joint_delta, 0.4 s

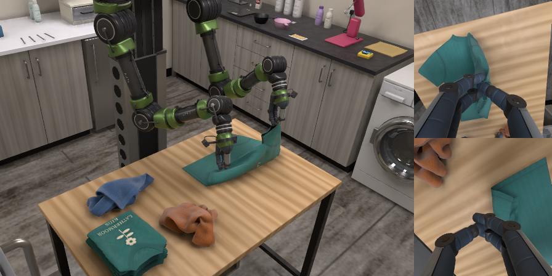R joints -22 14 107 -27 -90 -143, 559 -84 942, 0 0 -100, -92 39 0, 0, tips 0 1 138, 12 -8 142, -12 -9 142. L joints 2 17 119 13 -97 167, 563 209 1028, 0 -1 -100, 95 -31 0, 0, tips 0 -1 143, 12 -5 147, -12 3 144. Torso joints 637. Base. Camera 1355 -949 1851, -60 58 -56, 67 74 5

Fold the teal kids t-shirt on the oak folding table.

R496497502498499503500t500491501i500513507m500514506 L500500500500501500500t500474481i500526484m500518489 B500500500
